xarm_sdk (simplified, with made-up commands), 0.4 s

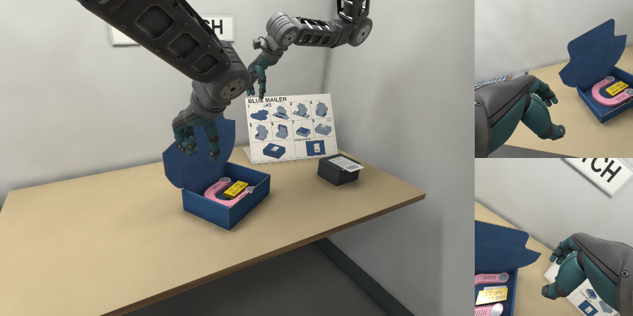R 263 -177 359, 0 4 -100, 88 -48 -2, 52, tips 15 13 125, 24 79 126, 6 81 125, -10 41 66. L 155 225 315, -1 -17 -99, -100 5 0, 47, tips 15 -17 124, 24 -78 125, 6 -81 125, -10 -40 66. Base. Camera -234 652 577, 51 -74 -43, -82 -57 0
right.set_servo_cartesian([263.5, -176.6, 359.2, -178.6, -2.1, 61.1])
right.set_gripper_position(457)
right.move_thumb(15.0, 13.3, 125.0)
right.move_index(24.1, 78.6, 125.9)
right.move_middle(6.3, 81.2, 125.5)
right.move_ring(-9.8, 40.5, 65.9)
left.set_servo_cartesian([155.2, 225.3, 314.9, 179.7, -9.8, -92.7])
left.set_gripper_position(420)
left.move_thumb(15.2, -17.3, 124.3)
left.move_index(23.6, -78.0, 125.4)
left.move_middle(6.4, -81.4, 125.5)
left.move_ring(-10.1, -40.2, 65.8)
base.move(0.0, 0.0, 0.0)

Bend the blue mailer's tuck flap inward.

right.set_servo_cartesian([305.1, -114.8, 377.1, -184.0, -1.1, 75.3])
right.set_gripper_position(372)
right.move_thumb(15.0, 19.3, 124.5)
right.move_index(24.1, 73.8, 125.9)
right.move_middle(6.3, 73.7, 125.0)
right.move_ring(-9.8, 40.5, 66.0)
left.set_servo_cartesian([257.3, 213.0, 316.4, 178.9, -18.7, -90.6])
left.set_gripper_position(326)
left.move_thumb(15.3, -21.3, 123.8)
left.move_index(23.6, -74.4, 125.4)
left.move_middle(6.4, -74.2, 125.0)
left.move_ring(-9.9, -39.8, 66.0)
base.move(0.0, 0.1, 0.0)
